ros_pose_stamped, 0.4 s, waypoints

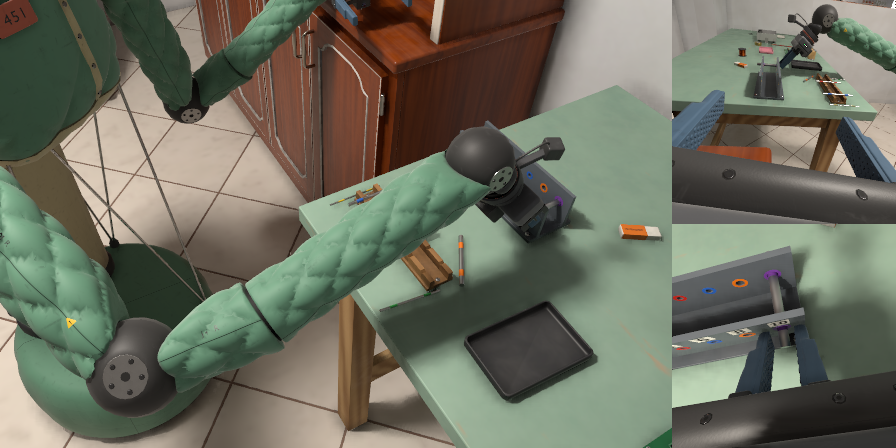R 920 103 854, 39 48 -79, 77 -63 0, 22. L 552 456 952, 72 -69 -7, -69 -71 -12, 110. Camera 878 -601 1526, -25 63 -74, 93 37 0
right_pose: {position: {x: 0.9205, y: 0.1028, z: 0.8541}, orientation: {x: -0.854, y: -0.403, z: -0.295, w: 0.142}}
right_gripper: {position: 0.0217}
left_pose: {position: {x: 0.5520, y: 0.4558, z: 0.9515}, orientation: {x: 0.662, y: -0.313, z: 0.647, w: 0.214}}
left_gripper: {position: 0.1100}

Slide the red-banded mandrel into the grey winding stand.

right_pose: {position: {x: 0.8952, y: 0.0811, z: 0.8696}, orientation: {x: -0.861, y: -0.407, z: -0.274, w: 0.132}}
left_pose: {position: {x: 0.5522, y: 0.4558, z: 0.9515}, orientation: {x: 0.662, y: -0.313, z: 0.647, w: 0.214}}
